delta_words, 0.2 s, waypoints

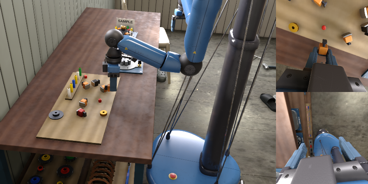R 304 676 1756, 0 100 0, 99 0 12, 94. L -72 696 1088, -1 100 -1, -8 1 100, 27. Base. Camera 783, 3 55 83, 100 -5 0

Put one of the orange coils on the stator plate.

R up 1 ccw 1 L right 24 up 12 away 119 ccw 11 close 27 B500500500
